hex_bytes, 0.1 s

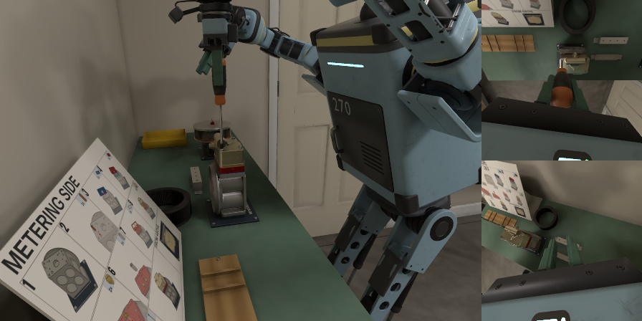R -122 63 1013, -46 76 -45, -70 0 71, 20. L -51 66 715, 0 100 0, 2 0 100, 29. Base. Camera 1276, -1 35 94, 100 3 0

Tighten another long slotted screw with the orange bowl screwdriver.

800800800800800800D288047FB8007FA804AB2E61800800800
